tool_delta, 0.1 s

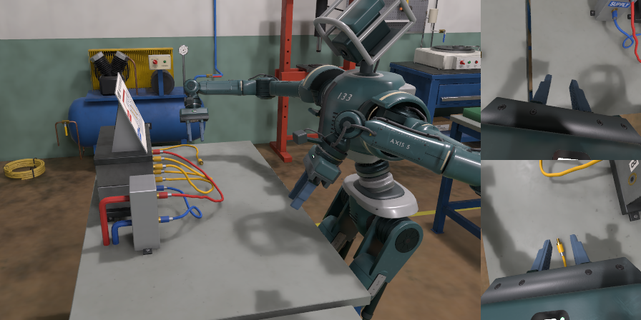R -170 554 1662, 11 87 -49, -97 0 -23, 36. L 130 447 910, -51 86 1, 1 0 100, 36. Base. Camera 1517, 0 36 93, 100 -1 0

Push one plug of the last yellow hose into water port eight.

R461493513504499492500 L500500500 B500500500
